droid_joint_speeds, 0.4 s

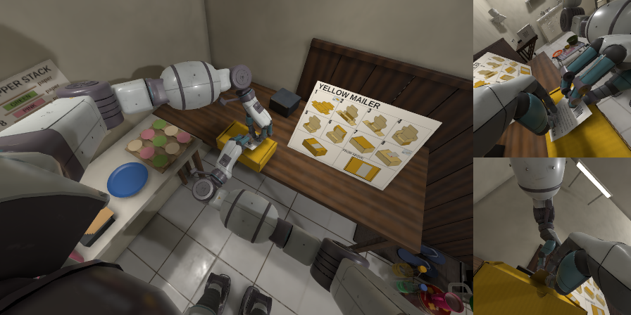R joints 36 5 -82 91 -74 -100 91, 561 148 908, 85 -28 -45, 41 -18 89, 10, tips 21 41 153, 30 71 153, 5 72 153. L joints 69 42 -75 88 102 -67 -69, 632 118 889, 0 0 -100, 24 97 0, 5, tips 22 -48 151, 30 -73 153, 6 -73 153. Torso joints 555. Base. Camera 111 23 1522, 51 18 -84, 34 -94 0

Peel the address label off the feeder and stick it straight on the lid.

[-0.01, -0.01, -0.01, 0.01, -0.02, -0.01, -0.01, 1.00, -0.001, 0.003, -0.002, 0.000, 0.000, 0.000, 0.000, 0.000, 0.000, 0.00, 0.00, 0.00, 0.00, 0.00, 0.00, 0.00, 0.89, 0.000, 0.006, 0.000, 0.001, -0.005, 0.002, 0.000, -0.003, 0.001, 0.000, 0.000, 0.000, 0.000]
